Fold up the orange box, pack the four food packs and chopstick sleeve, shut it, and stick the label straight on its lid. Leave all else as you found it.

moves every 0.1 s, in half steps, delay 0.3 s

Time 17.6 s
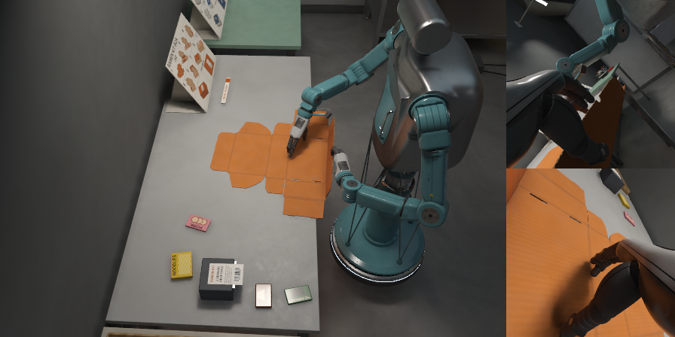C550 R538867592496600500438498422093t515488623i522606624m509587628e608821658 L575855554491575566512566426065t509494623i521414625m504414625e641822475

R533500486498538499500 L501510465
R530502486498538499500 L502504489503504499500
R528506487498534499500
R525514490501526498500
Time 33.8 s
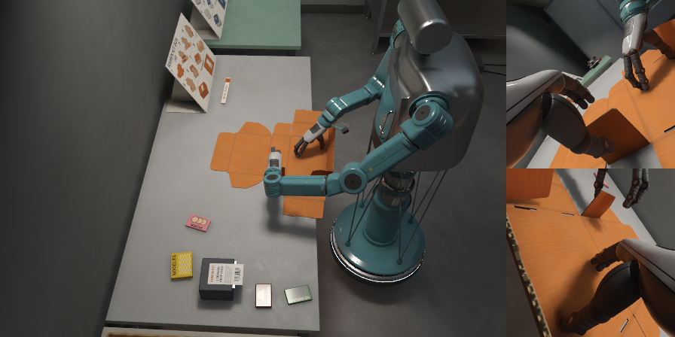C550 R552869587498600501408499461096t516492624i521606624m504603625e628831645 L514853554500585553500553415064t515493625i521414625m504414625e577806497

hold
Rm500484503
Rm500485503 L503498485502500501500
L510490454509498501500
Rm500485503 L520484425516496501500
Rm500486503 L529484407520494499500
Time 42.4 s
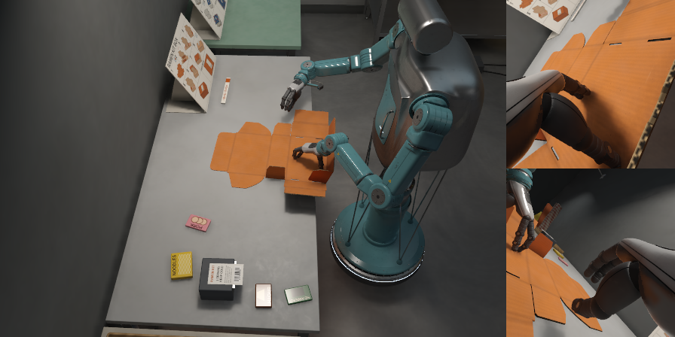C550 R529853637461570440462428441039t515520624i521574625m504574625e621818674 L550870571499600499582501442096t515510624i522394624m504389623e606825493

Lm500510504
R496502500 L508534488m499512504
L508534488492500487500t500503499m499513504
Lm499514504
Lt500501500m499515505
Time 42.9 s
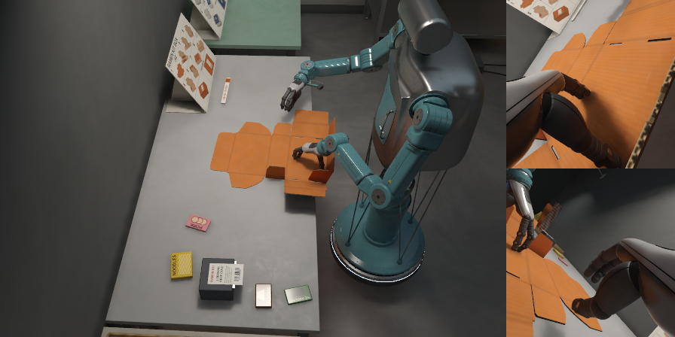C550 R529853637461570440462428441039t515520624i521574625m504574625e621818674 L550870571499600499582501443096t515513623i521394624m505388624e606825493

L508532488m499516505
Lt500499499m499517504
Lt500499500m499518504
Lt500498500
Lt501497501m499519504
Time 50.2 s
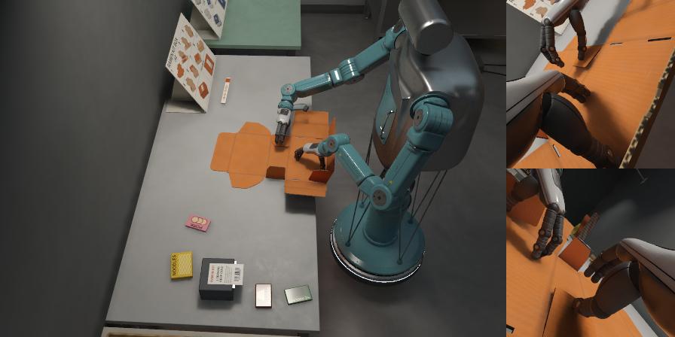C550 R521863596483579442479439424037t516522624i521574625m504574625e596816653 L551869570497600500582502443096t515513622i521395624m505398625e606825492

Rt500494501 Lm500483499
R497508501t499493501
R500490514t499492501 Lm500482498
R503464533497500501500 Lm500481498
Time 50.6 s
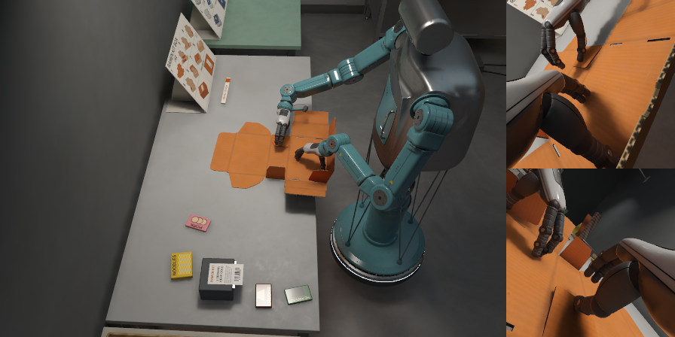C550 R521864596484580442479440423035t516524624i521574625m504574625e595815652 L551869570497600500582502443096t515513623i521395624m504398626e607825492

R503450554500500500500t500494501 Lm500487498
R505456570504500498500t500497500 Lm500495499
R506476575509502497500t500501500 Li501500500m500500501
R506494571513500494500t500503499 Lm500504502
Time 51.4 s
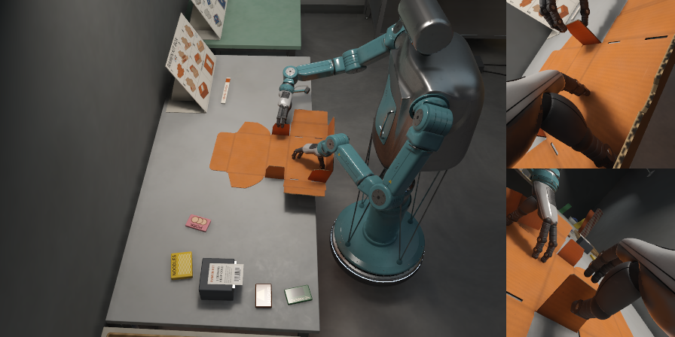C550 R523854615485584448477446419042t515518625i521574625m504574625e601813666 L551870570499600499582500443096t515513623i521394624m504379623e606825493

R497502501 Lm500518504
Ri500499500m500499500 Lt501497501m500520503
R494502498509498501500t500505500i500495500m500495500e495490508 L503520495494500491500t501496501i502500500m500523503
R489504498522496502500 L499504497498500496500i502501500m500524503
R486504496532494502500t500505500i500495500m500495500 L494494506498506499500i501502500m500523503
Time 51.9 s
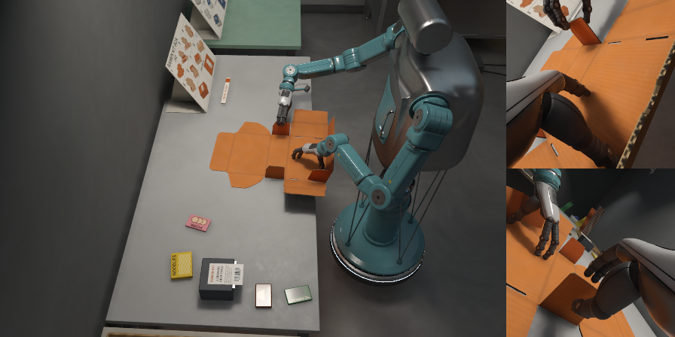C550 R523855616486585449477447418040t515519624i521574625m504574625e601813667 L551870570499600500582501443096t515514622i521396624m504381623e606825493

R490504493535494501500t500504500i500494500m500495500 L487486513499518497500t501496501i500501500
R490504493535494501500t500504500i500495500m500495500 L480486520499530497500t500499500i499498500m500507501
R490506493535494501500t500504500i500494500m500495500 L475492524501536498500t499502500i499497500m500492500
R488506492535494501500t500504500i500494500m500495500 L473498528503538499500i499498500m500487500
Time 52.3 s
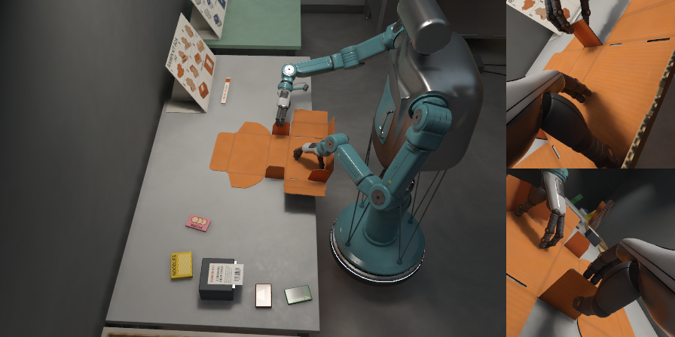C550 R522855616486591461479458411031t515523624i521569626m504569625e598810669 L550869571498600500581502441096t516511623i522397624m504401625e606825492

R488506492535494501500t500505500i500494500m500495500 L473500528503538499500m500488499
R492510495531494501500t500505500i500494500m500495500 L473498528502538501500
R493514496523496501500t500505500i500494500m500495500 L475500527502538501500
R494512498514498500500t500505500i500494500m500495500 L476504525502534501500e454472516
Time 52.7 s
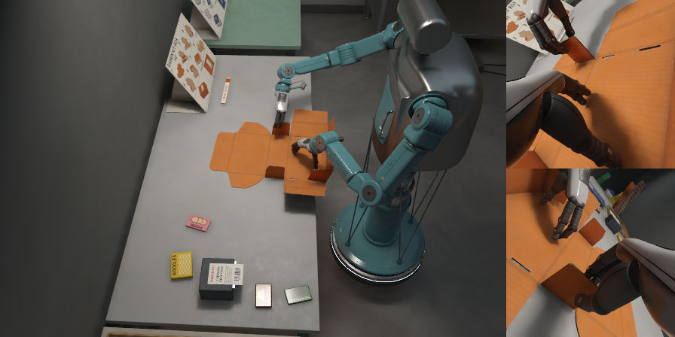C550 R520857616487597481483479404021t515527624i521563626m504564625e593806669 L546867575499600501567502426096t516511623i521394624m504403626e596820493

Rt500505500i500494500m500495500 L480512520503526499500
R500502500t500505500m500495500 L487520508498516499500
Rt500505500i500497499m500495500 L499524494494508498500
Rt500506498i500494498m500498499 L504526483489502498500
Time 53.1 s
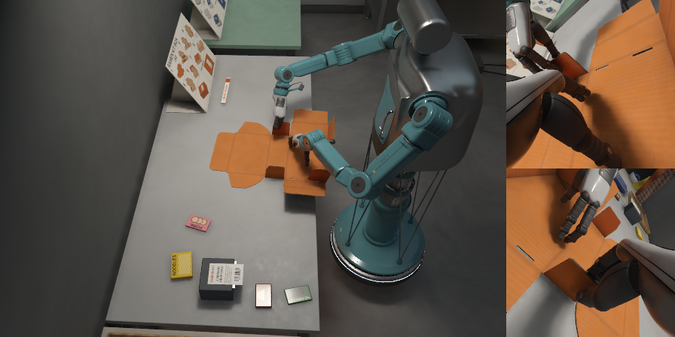C550 R518859615486599500487499401009t515533625i521556626m504558626e589804666 L541867581498600502544503410096t515512623i521394624m504394625e586815497

Rt502516494i499487495m500496497 L505534477486500496500
Rt503525488i498481491m500493495 L505538477486500496500t499501500
Rt504527487i497480490m501492495 Lt499502499
Rt504527487i497479490m501492496 Lt498503499m500506503
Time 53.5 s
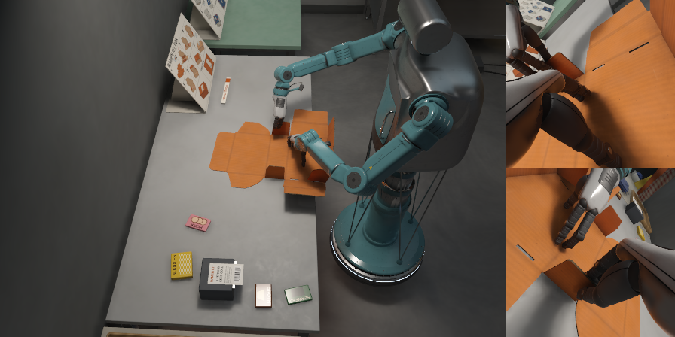C550 R518859615486599502487500401000t515537625i521552626m504552626e589804666 L538870582498600501535502406096t516511623i521394624m504392624e583813498

L505536482t498504499m500507504
Rt504527488 Lm499508504
R502500501502500501500 Lt497505498m499509504
R520490499502498504500 Lt497506498m499510504
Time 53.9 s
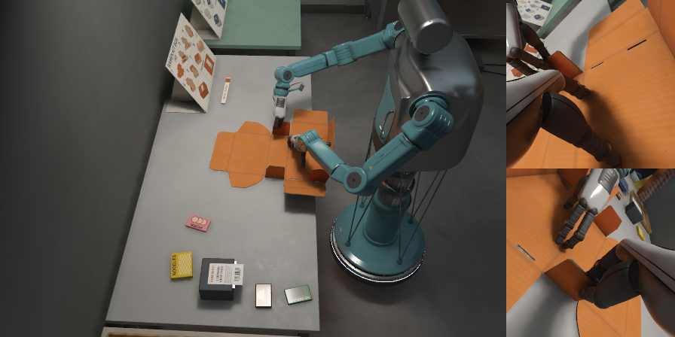C550 R518859615486599502487500401000t515539624i521551626m505551624e589804666 L538870582498600500534501406096t516510624i521394624m505389623e583813498

R541482496503498509500 Lm499511504
R555482495504498512500 Lm499512504
R564488496504498512500 L505536484487498491500m498513504
R568496494504498512500 Lm497513504
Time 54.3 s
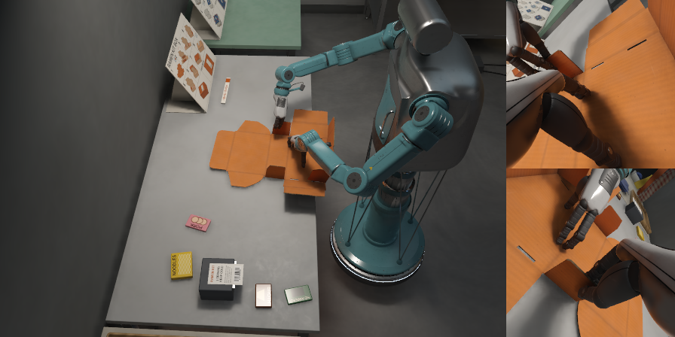C550 R519858615485599502487500401000t515538624i521550626m505551624e590804668 L538870581497600501534501406096t516512623i521394624m505389624e583813498

R571506494505498515500 Lm497513504
R571516494505500515500t507528487m500494498e557504537 Lt499501500m497514505
R566524493504500517500 Lm496513504
R559530493503500514500 Lt501499500m496513504
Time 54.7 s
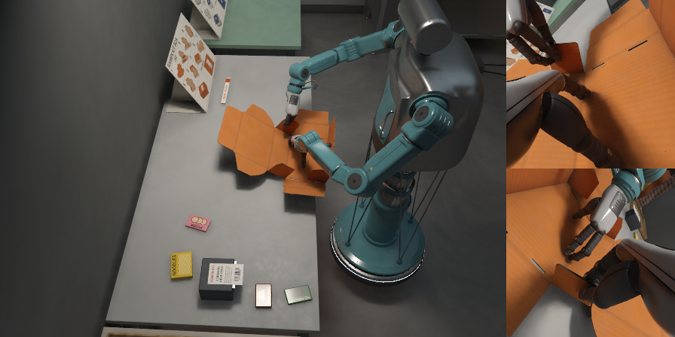C550 R530853614473596505487502401000t513538624i521550626m505550624e600805677 L539870582497600502534503406096t514514622i521394624m506390624e584813497

R548532493501498510500t509529487
R528524497
R513516499501500498500 Lt501499501m495513503
L499538483t501499501
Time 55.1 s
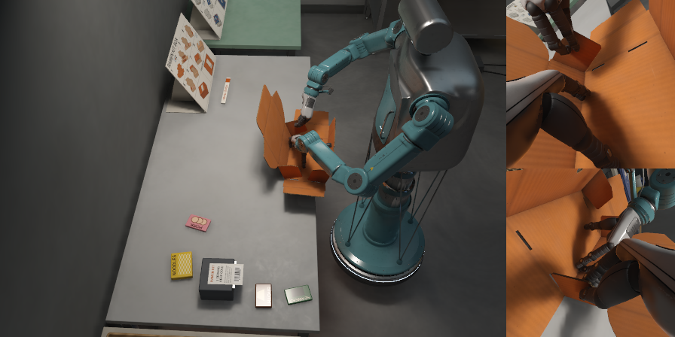C550 R542855613460591507487502401000t512538624i521549625m504551624e612806683 L539870582497600502533503406096t513515622i521394624m506392625e584813497

Lt502499501m495514503
Rt511529487 Lt502496501m495513502
L499528487488496492500t502491502i500506501m498510500
L496514495495498497500t501485502i500511501m498514500
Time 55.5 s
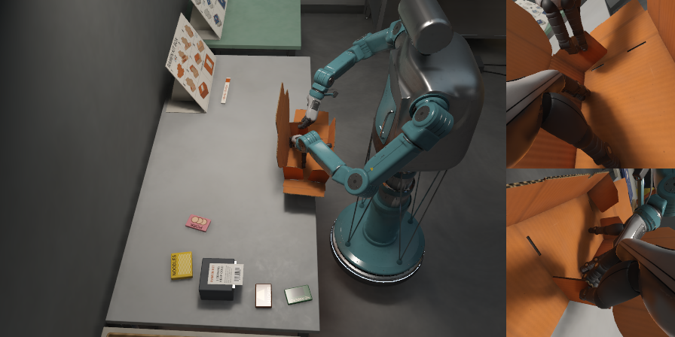C550 R544857612456589508487502401000t512538624i521549625m504551624e615807684 L539870582497600502533503406096t514514622i521394624m506393626e584813497

L496488500498498499500t501485502i500512500m499513500
L496460500498498499500i500512500m499513501
L499428497t501492501i500510500m500511500
L508408488i500506500m500510500
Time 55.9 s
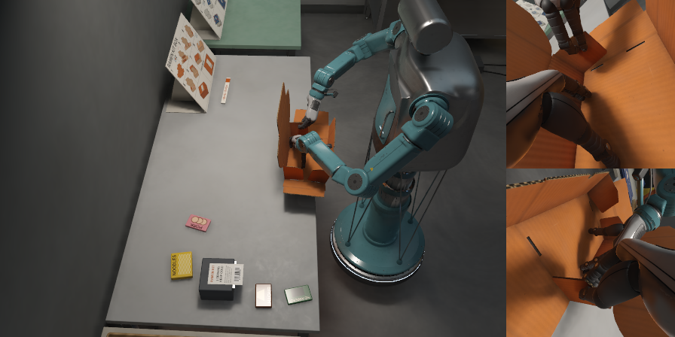C550 R545857612456590508487502401000t513538624i521549625m504551624e615807684 L539870582496600503532504405096t514511622i521401625m505395625e584813497

L511400479t500498498i500504500m500505500
R504508500t511529486 L512398474t500502500
R502508497497508498500 L508410458501502498500t500489500i500509500m500505499
R500508493490520501500 L505426434501506498500t500497500i501500500m500502500
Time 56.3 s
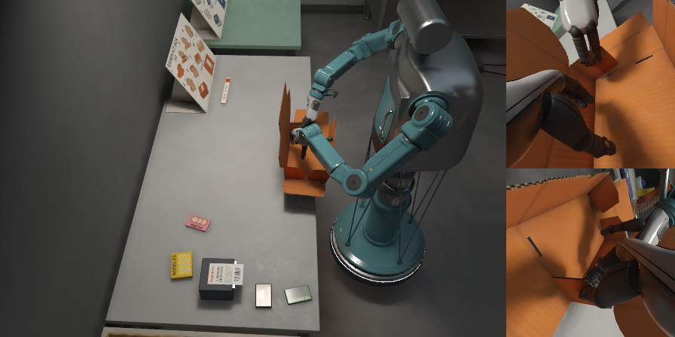C550 R545857612457590508487502401000t513538624i521549625m504551624e615807684 L539857580496600502532504405067t516496625i521414625m504413625e582810493

R497508486486528500500 L501446410501508498500t500497500i500498500
R495510485486532500500 L499462399502510497500t500501500
R495510485486532500500 L496472395502510497500
R494512484484532502500 L495474394504512498500
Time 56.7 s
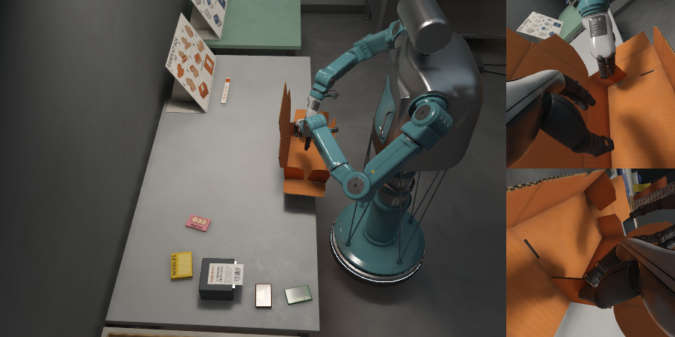C550 R545857612456590507481499402000t514538624i521549625m504552625e617809683 L541838571496600503531504405056t516490625i521420625m504417625e580803483

R493512486484532502500 L495476394503512499500
R493512486484532502500 L495476394503512499500
R493512486484532502500 L491490392507512497500
R494512487484532502500t512528487i497479489m500492496 L489510393513512499500
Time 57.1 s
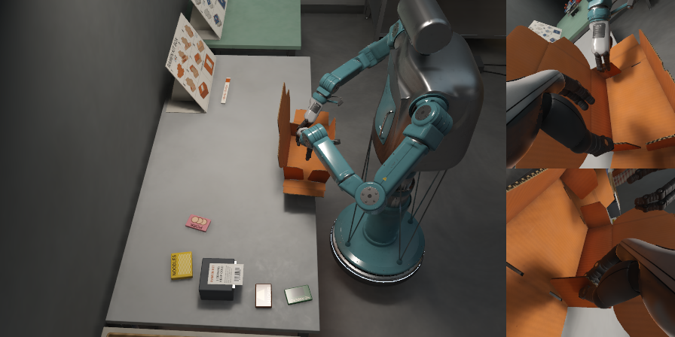C550 R543857608456590507460488409000t514539624i521550625m504552625e623816678 L541830550498600505523506403060t516491625i521416625m504416625e586796467

R495510490488524500500 L485530395521512501500
R499510494494512498500 L481544400527514503500
L479554403529514502500
L480558406531512503500
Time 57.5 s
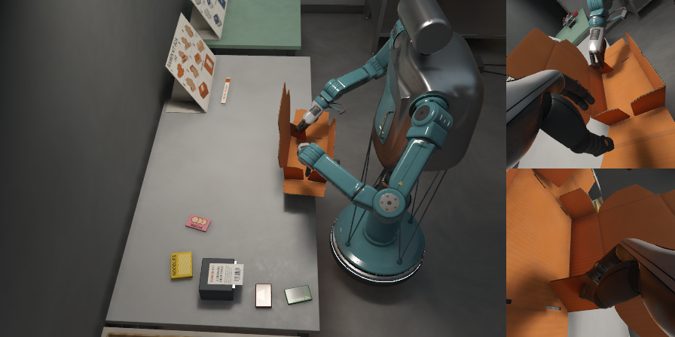C550 R542857605455589507441477422000t514540623i522550626m504553625e631823668 L539828528499599511515511402060t516491625i521416625m504416625e596789454

L484564418532510502500
L488574437535508501500
L491574459534504503500
L493570474529502502500
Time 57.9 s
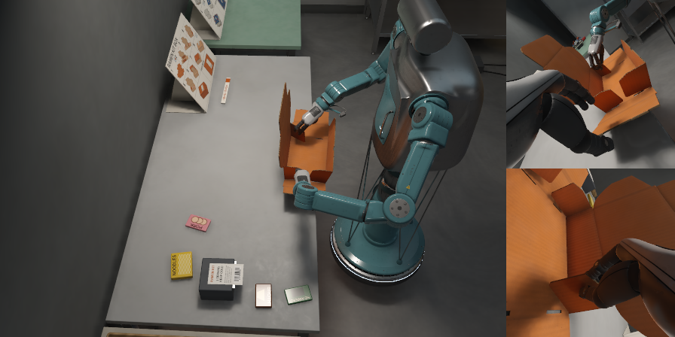C550 R542857605456589508437476426000t514540623i522551626m503553625e632825665 L535838508499595532506532406060t516491625i521416625m504416625e602792453

L497552486522500500500
L499526497510502499500
hold
Rt513526487i497477489m502490495
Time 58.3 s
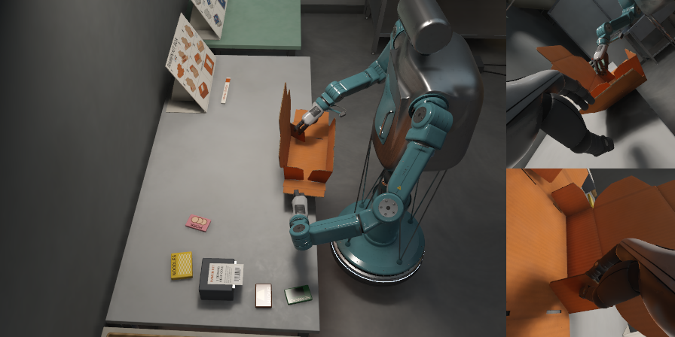C550 R542857605456589508437476426000t514540623i522551626m503553625e632825665 L533852498498584555502555416060t516491625i521416625m504416625e595801463

hold
hold
hold
hold
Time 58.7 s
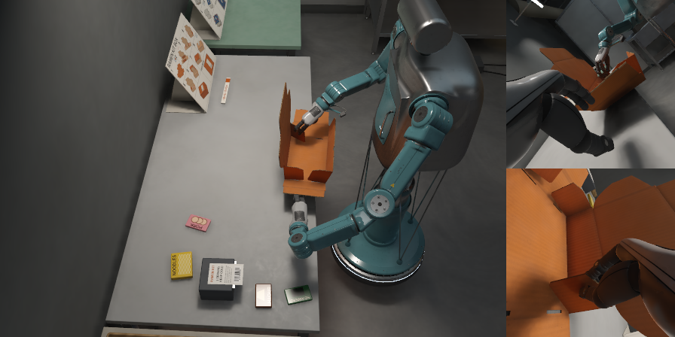C550 R542857605456589508437476426000t514540623i522551626m504553625e632825665 L534855498499581559502559419060t516491625i521416625m504416625e591802467

L502500501
hold
L500500500
Rt514527487
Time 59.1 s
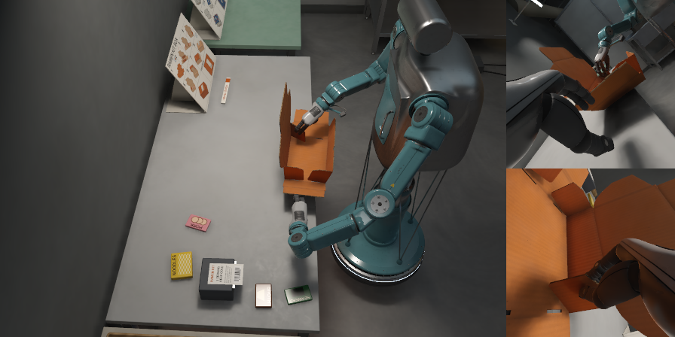C550 R542857605456589508437476426000t514539623i521550626m505553625e632825665 L534855498499581559502559419060t516491625i521416625m504416625e591802467

hold
R499508497
R495508497 L498500499500498500500 B499501498
R491508496497498498500 L499500497500496500500 B497503495
R484510495498496499500 L499502494500496500500 B494505491
R480510494498494499500 L499502494500494500500 B492507488
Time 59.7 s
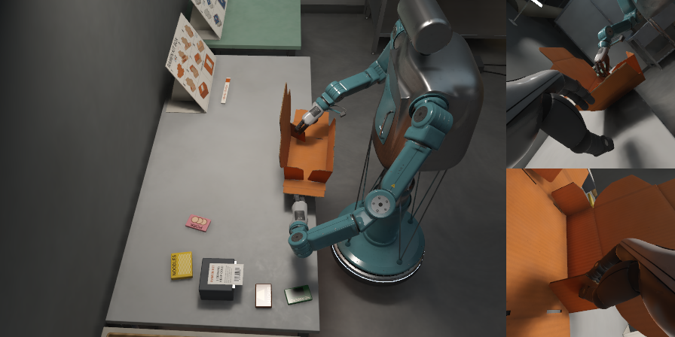C550 R542857605456589508437476426000t514539623i521550626m505553625e632825665 L534855498499581558502558419060t516491625i521416625m504416625e592802467

R476510494497492498500 L497500493500494500500 B491509485
R474508493497492498500t515528487 L498500492500494500500 B490510484
R472508491498492499500 L498502492500494500500 B490509484
R474508493498492499500 L500502493500494500500 B491508485
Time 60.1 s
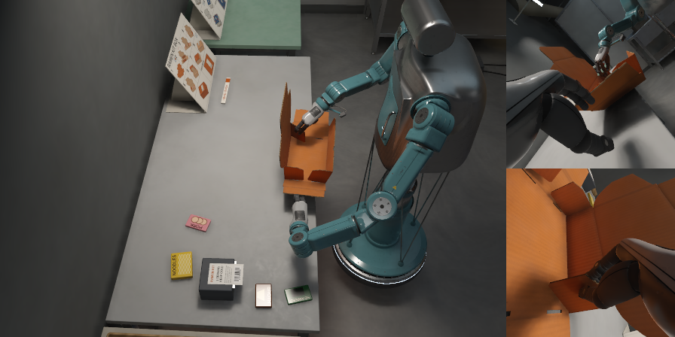C550 R542857605456589509437476426000t514539623i521550626m505553625e634825663 L534855498498581558503558419060t516491625i521416625m504416625e593802465

R477508495497492498500 L497500493500494500500 B492508487
R482508495 L498500496500494500500 B493507489
R487508494497496498500 L498500496 B495504493
B498502496
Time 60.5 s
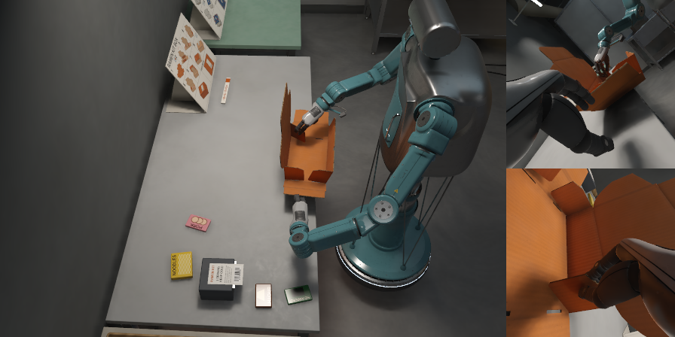C550 R542857604456589509437476426000t514539624i521550626m505553625e635823660 L534855498499581558502558419060t516491625i521416625m504416625e594802462

R497510501
hold
R500510500498500499500m499489494
hold
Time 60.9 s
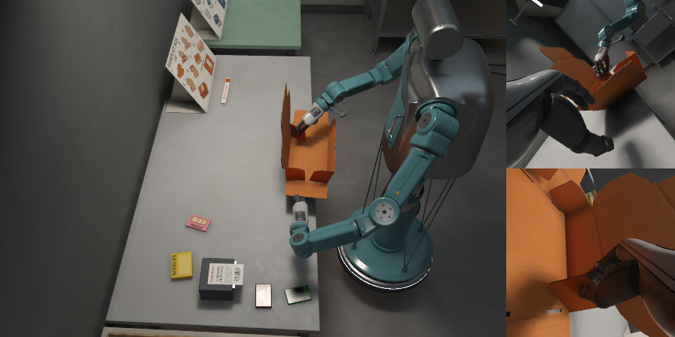C550 R542857604456589508437476426000t514539624i521550626m505553625e636822659 L534855497499581558502558419060t516491625i521416625m504416625e594802460

hold
R499500502500500500500m502491495 L511516516503498499500t500503500i500496500m500496500
R499500502 L523528534503496499500t500509500i500491500m500490500
L524512547496492500500t500514500i500486500m500485500
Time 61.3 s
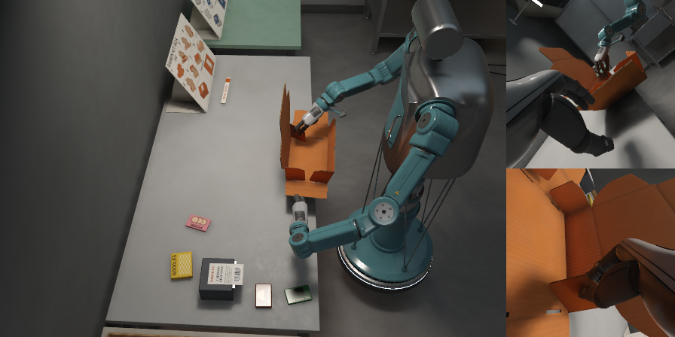C550 R541857604456589508437475426000t514539624i521550626m503553625e636822659 L534855497499581558502558419060t516491625i521416625m504416625e594802460

L521482552484488499500t500514500i500490501m500483500
L519462555473486497500t500509499i500493500m500484499
L517456554466486494500i500496499m500489499
L511450543464484493500m500497500
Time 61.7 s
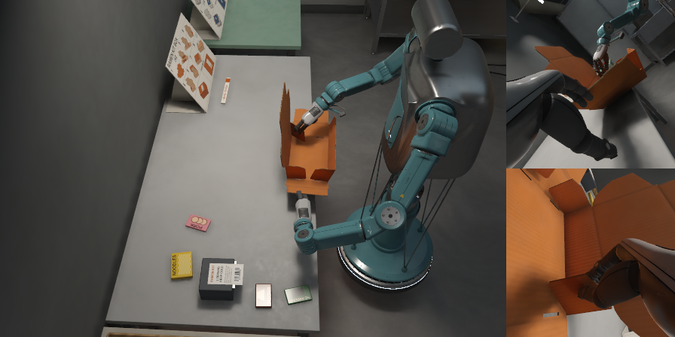C550 R541857605456589510437477426000t515538624i521550626m505551625e636822659 L537856503496582557506558418082t515502625i521404626m504406625e600805458

Rt514528486m500490495 L513452535467482493500i500498500
L517458533469480492500m500502501
L519462534473478490500m500502500e487444475
L520468535475476486500m500502500
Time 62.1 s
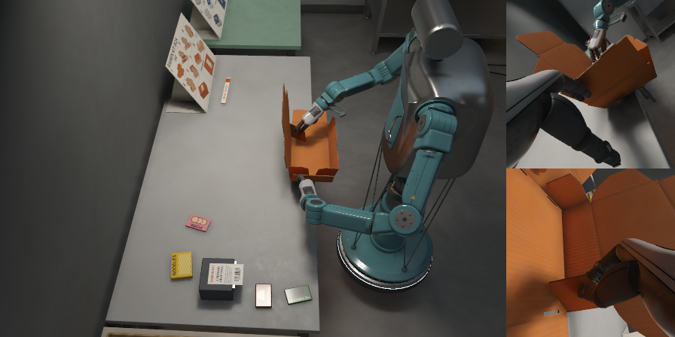C550 R541857604456589509437476426000t515539624i521550625m505553625e636822659 L540848513494593536518536409096t515508624i521398625m504394625e607797447

L520472535478474483500m500502500
L522478533481472481500
L523482534486470481500m500501500
L524486532490468482500
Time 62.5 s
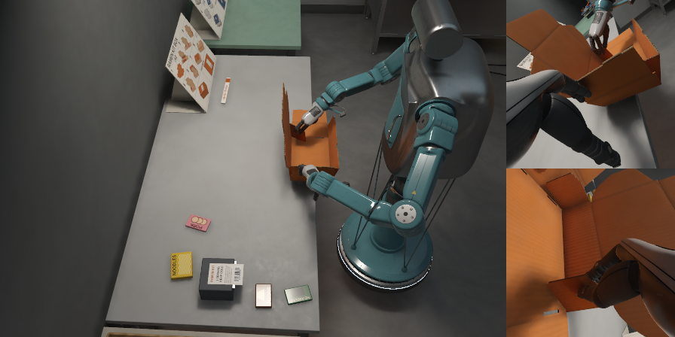C550 R541857604456589509437476426000t516539624i521550625m505553625e636822659 L545840519498599516535516407096t515508624i521398625m504396625e605786442

R501506498498500499500 L524492530495468482500m501501500
R506516499500500496500 L521498526503466485500
R512528500504500491500 L520502525508464488500m501500500
R517538504503500488500 L521504523510464492500m500499500
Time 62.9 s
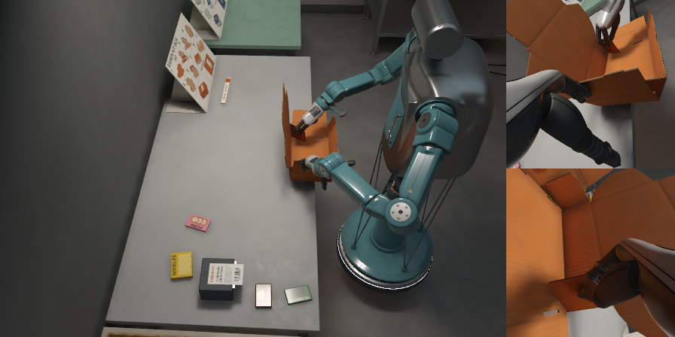C550 R541857604456589509437476426000t515539624i521550625m505553625e636822659 L550837525509599507555501417095t515508624i521398625m504398625e602786444

R516544505504500486500 L519508522510464495500
R512538508t502526488i498479490 L516510523514464497500i501499500
R510538507 L513512520514464500500
L510512518513464501500
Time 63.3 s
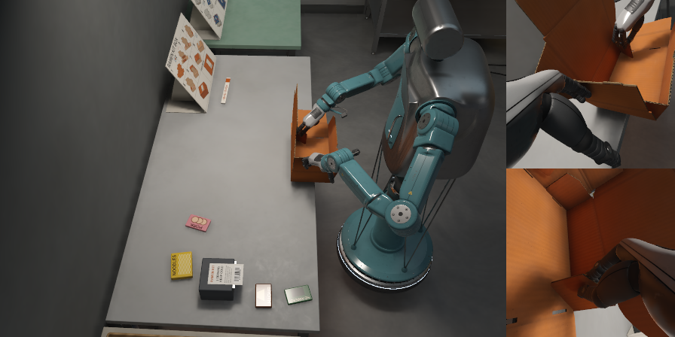C550 R543859604459591510437480425000t516539624i521550626m505552625e636822658 L555837530513598514575500433095t515508624i520398626m505398625e603789445

L510514518512464503500i501498499
L509514520514466504500
L510514518513466506500i502498499
L511516516511466509500i502496499
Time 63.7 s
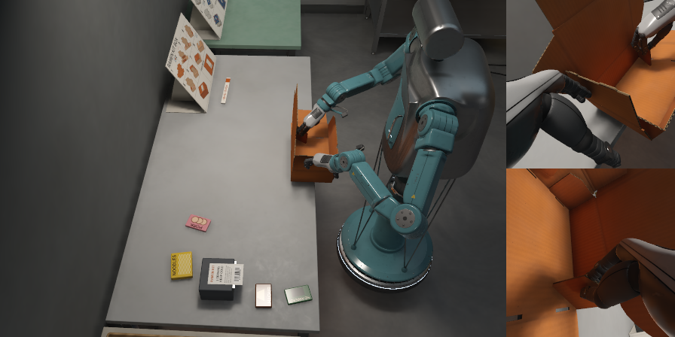C550 R544859604460591511436482425000t512540623i520550626m505553625e636822658 L558839534507596527589506456095t515508624i521399626m504397625e608794445

L511518516509466515500
L512520518507468519500i501495498e563558539
L515520517506470520500
L515518517506470520500
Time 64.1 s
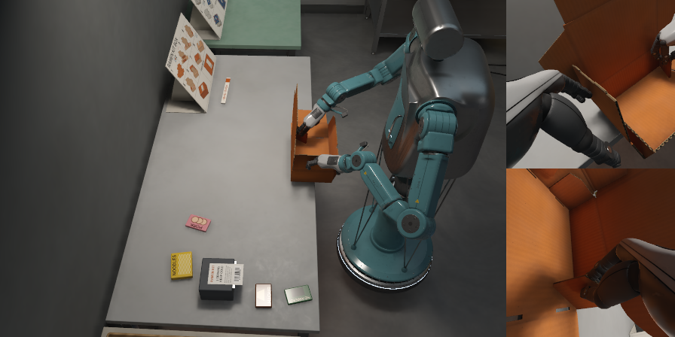C550 R544859604461591511436482425000t512540623i520550626m505553625e636822658 L560842538494593536597514480095t515508624i521399626m504397625e617804449

L516520515505470522500i501498499
L513520513503472525500
L511520512498478529500i501497498
L510520511495480533500i501497498e564518551
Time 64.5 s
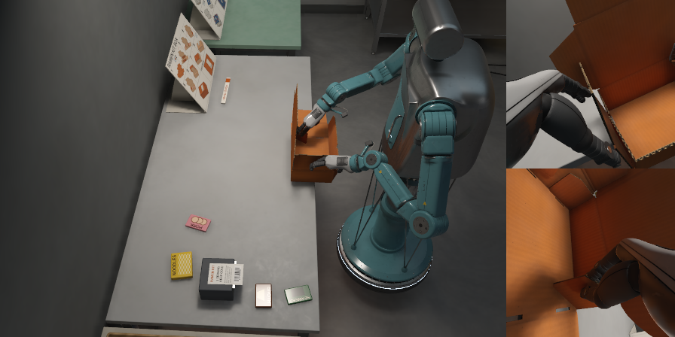C550 R544859604461591511436482425000t512540623i520550626m505553625e636822658 L562845541472588537596529503095t515508624i521398625m504397625e632816458

L508520510495484533500i500496498e553514546
L505514510498490522500i500495497
Lt503501500i500494497
Lt505501500i501493497
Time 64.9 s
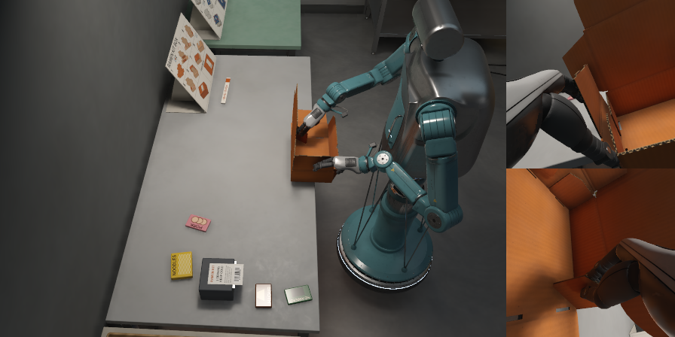C550 R544859604461591511436482425000t512540623i520550626m505553625e636822658 L564848543447580530585549518095t513508624i522399626m504397625e648822470

Lt506502500i501493496
Lt507502500i501493496
L495502508500496496500t508502500i501493496
L492498519502490489500t509503500i501494497
L488496526505488484500i500495497
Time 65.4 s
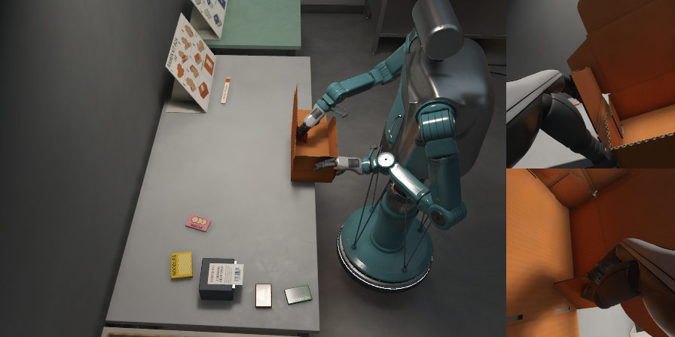C550 R544859604461591511436482425000t512540623i520550626m505553625e636822658 L564849543441576528581555520095t511507624i521396625m504397625e652823473

L480496523505492484500t509501500i500495497
L476496518503504488500t511498501i501496497
L478498519500520488500t507492503i500503501m500503500
L483500522498532489500t506488504i500509503
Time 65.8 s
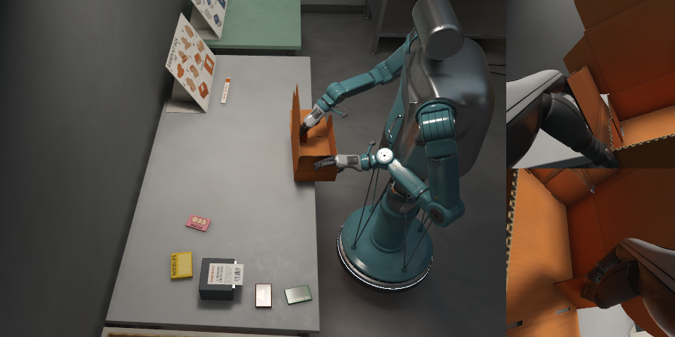C550 R544859604461591511436482425000t512540623i520550626m505553625e636822658 L564848545445579526583550525096t511512623i521393624m504397625e652825478

L484502525497536486500t506487504i501510503m500505500
L485506524499534480500t507487504i501510503m500504500e425486458
L485512519499528473500t508487504i502511503m500504500
L489514514497520475500t509487504
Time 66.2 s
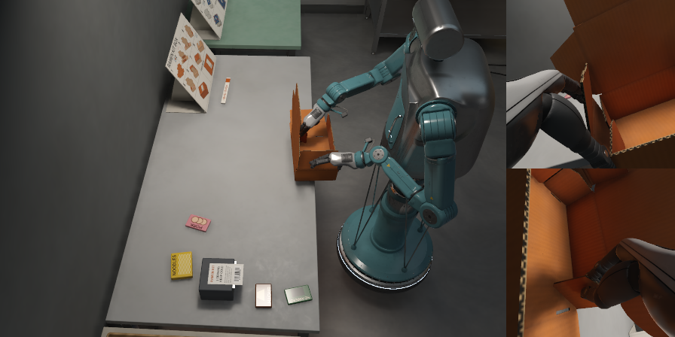C550 R544859604460591511436482425000t511541623i520551626m505553625e636822659 L561848548454584530589543515096t508512622i519394624m505399625e645825476

L492508512499512483500
Lt509491503i501501500m500502500
Lt509494503i501499500m500501501
Lt509496502i501498500m500500501
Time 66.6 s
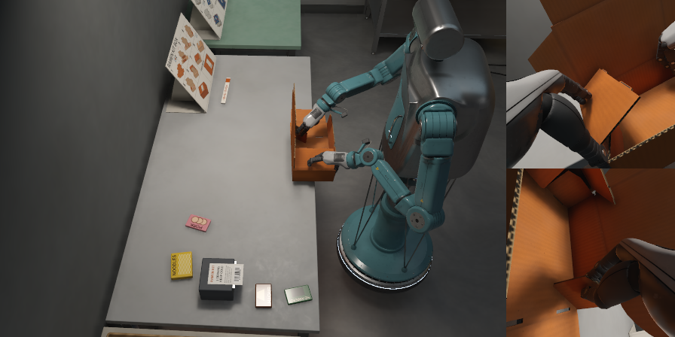C550 R544860604460591511436482425000t511541623i520551626m505553625e636822658 L560850550472589535595531496092t506509623i520402626m504402625e632823469

Lt509497502i501498499
Lt509497502i501498500
L496506507499504494500t509498502
L499506502500516496500i500497499
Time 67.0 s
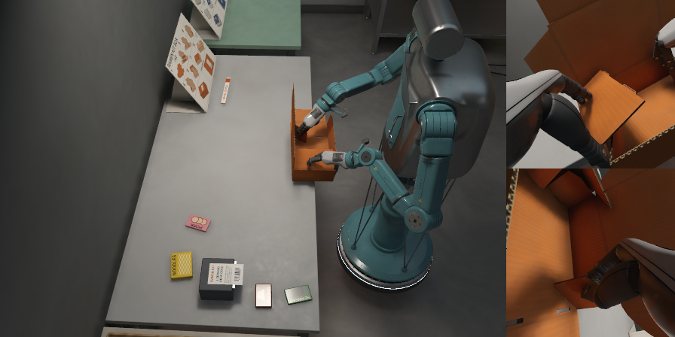C550 R544860604460591511436482425000t511541623i520551626m505553625e636822658 L560850550474590536595530495093t506509623i521401626m504401625e631822468

L504506498501528498500t508498502m501500501
L518504495502528501500t506499501i500499500
L529506495501520503500t503499500m501499500
L537506498501506503500
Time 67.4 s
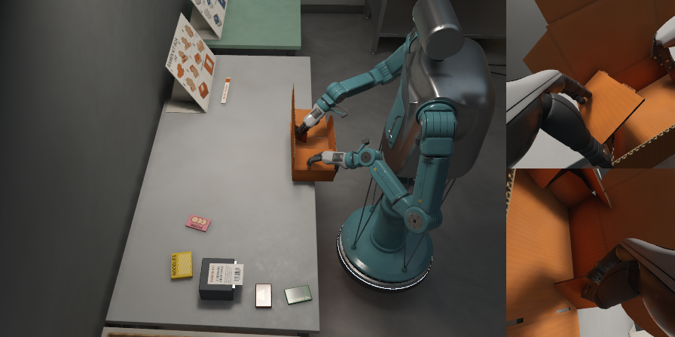C550 R544860604460591511436482425000t511541623i520551626m505553625e636822658 L560850550475590536595530491095t509509623i521399626m503400625e630821466

L537506502501492503500t501499500i500501500
L524504511501478503500
L509504515499470502500
L501502517500466500500t500502500i500499500e546538573
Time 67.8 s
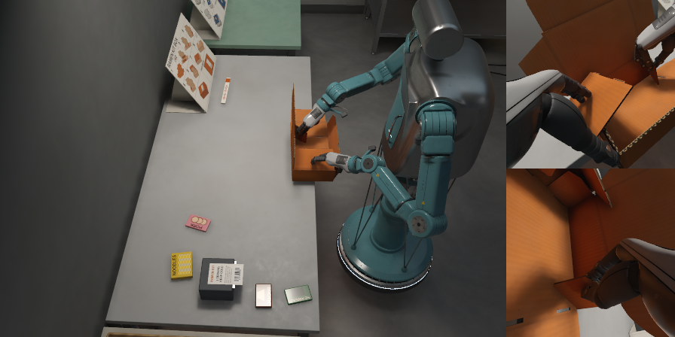C550 R544860604461591511436482425000t511541623i520551626m505553625e636822659 L566850549477589540592533479095t514507624i521397625m504397625e632816459

L495502516499468497500
L479502515499478494500
L464500512499488490500i500501500
L457500508501496487500
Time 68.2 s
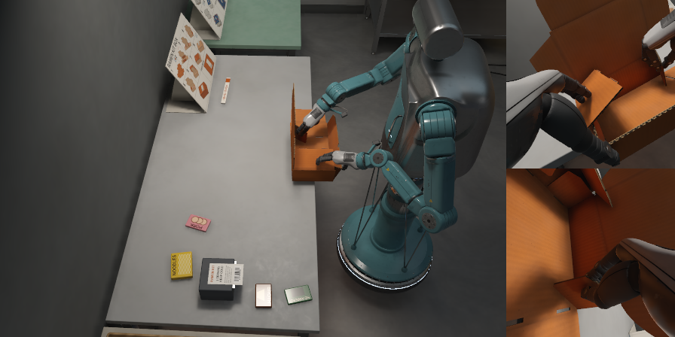C550 R544860604460591511436482425000t511541623i520551626m505553625e636822658 L569850552468588536594535497094t515507624i521398625m504398625e644823471

L463502505501502487500
L479506503t501498501m501500501
L492510502499502497500i501500500
hold
